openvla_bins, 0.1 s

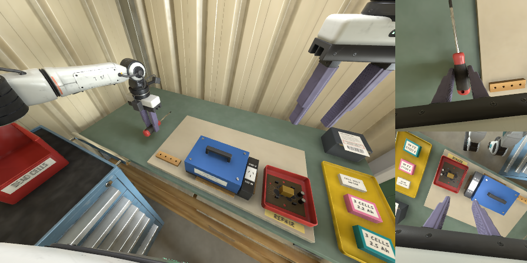R 245 -28 282, 0 71 71, -99 -10 11, 55. L -209 -19 614, 1 71 70, 90 29 -31, 32. Base. Head 8 45. Camera 498, 0 -71 -71

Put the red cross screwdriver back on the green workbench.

128 128 128 128 128 128 109 128 137 137 128 128 130 0 128 128 128 128 128
